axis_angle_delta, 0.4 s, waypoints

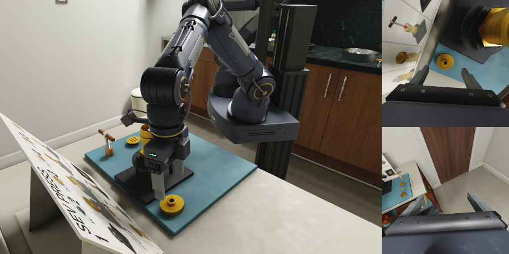R 288 -262 1081, 78 27 -57, 26 -96 -10, 110. L 399 584 877, -1 0 -100, -53 -85 0, 82. Base. Camera 413 1025 1248, -12 -87 -47, -99 14 0

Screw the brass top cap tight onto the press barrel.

right position: 0.0 0.0 0.0
left position: 0.0 0.1 -6.3; rotation: 0.01 -0.12 0.99 3.1
base: 0.0 0.0 0.0
